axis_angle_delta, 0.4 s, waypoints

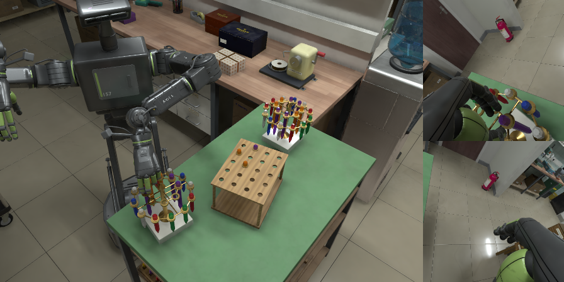R 398 -299 414, -1 1 -100, 100 0 -1, 96, tips 15 -12 123, 21 106 124, 4 106 125, -13 107 122, -28 104 102. L 570 49 221, 1 0 -100, -100 0 -1, 23, tips 15 -28 125, 24 -66 125, 7 -66 125, -9 -40 66, -21 -39 59. Base. Camera 1297 84 1067, -71 18 -68, 25 97 0

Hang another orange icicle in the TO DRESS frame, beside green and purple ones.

right position: 0.0 0.0 0.0; rotation: -0.97 -0.23 -0.08 0.1
left position: -1.1 6.1 2.7; rotation: -0.22 0.05 0.97 1.9; gripper: 2.3; thumb: 0.0 0.0 0.0; index: 0.0 0.0 0.0; middle: 0.0 0.0 0.0; ring: 0.0 0.0 0.0; little: 0.0 0.0 -0.1
base: 0.0 0.0 0.0
